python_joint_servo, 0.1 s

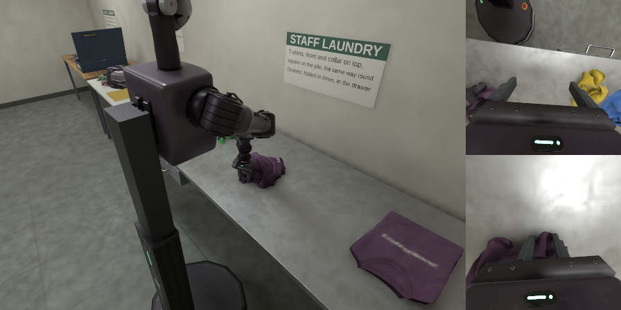R joints 61 -14 -115 45 -58 -8 131, 423 87 821, 0 0 -100, -37 93 0, 37. L joints -56 79 36 125 -77 -17 115, 285 387 1011, 0 0 -100, 0 100 0, 110. Torso joints 901. Base. Camera -318 -756 1693, 52 66 -54, 77 -64 -4
right.servo_j([1.073, -0.237, -2.012, 0.791, -1.010, -0.138, 2.286])
right.gripper.move(0.037)
left.servo_j([-0.970, 1.372, 0.623, 2.188, -1.340, -0.297, 2.008])
left.gripper.move(0.110)
torso.move(0.901)
base.move(0.000, 0.000, 0.000)

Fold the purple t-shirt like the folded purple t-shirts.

right.servo_j([1.072, -0.238, -2.013, 0.787, -1.010, -0.136, 2.284])
right.gripper.move(0.032)
